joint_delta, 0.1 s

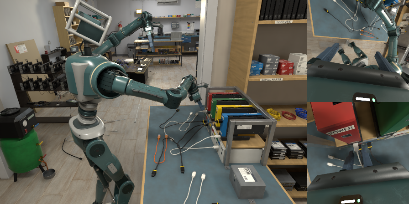R joints 67 38 -69 78 45 -84 73, 622 -298 967, 38 -27 -89, -59 -81 -1, 25. L joints 115 19 -75 70 -55 99 -153, 453 10 1329, -9 -43 -90, -59 -71 40, 110. Torso joints 461. Base. Camera -287 -1109 1514, 51 77 -39, 83 -56 -3

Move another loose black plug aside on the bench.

R508564519605551414579500 L500499500499500500500500 B500500500
